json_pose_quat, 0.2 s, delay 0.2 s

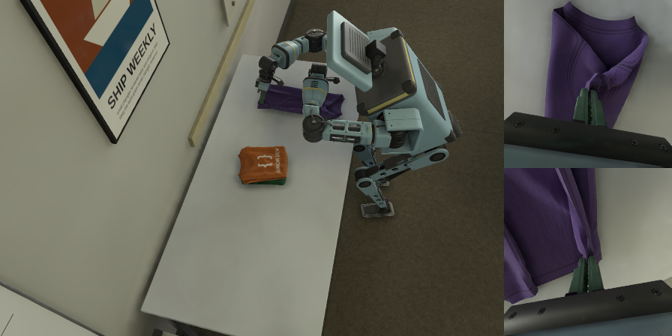R 669 -146 28, 21 26 -94, 17 94 30, 4. L 380 -118 57, -2 -11 -99, 23 97 -11, 3. Base. Camera 504 1332 1638, 10 -55 -83, -99 -3 -10
{"right": {"position": [0.669, -0.146, 0.028], "rotation": [0.095, 0.098, 0.980, 0.144], "gripper": 0.004}, "left": {"position": [0.380, -0.118, 0.057], "rotation": [0.005, -0.118, -0.991, 0.055], "gripper": 0.003}, "base": [0.000, 0.000, 0.000]}

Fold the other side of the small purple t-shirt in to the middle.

{"right": {"position": [0.667, -0.152, 0.024], "rotation": [0.106, 0.095, 0.977, 0.162], "gripper": 0.005}, "left": {"position": [0.377, -0.131, 0.042], "rotation": [0.006, -0.118, -0.991, 0.062], "gripper": 0.000}}
